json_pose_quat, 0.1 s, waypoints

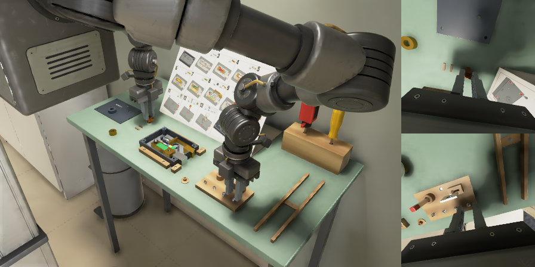R 336 -294 45, 0 0 -100, -8 -100 0, 20. L 450 177 31, 0 0 -100, 100 0 0, 17. Base. Camera -173 -649 659, 60 56 -57, 68 -74 0
{"right": {"position": [0.336, -0.294, 0.045], "rotation": [0.001, -0.999, 0.042, 0.000], "gripper": 0.020}, "left": {"position": [0.450, 0.177, 0.031], "rotation": [0.001, 0.708, 0.706, 0.001], "gripper": 0.017}, "base": [0.000, 0.000, 0.000]}

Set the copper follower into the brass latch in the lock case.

{"right": {"position": [0.336, -0.296, 0.045], "rotation": [0.001, -0.999, 0.040, -0.001]}, "left": {"position": [0.450, 0.176, 0.039], "rotation": [0.000, 0.707, 0.707, 0.000], "gripper": 0.000}}
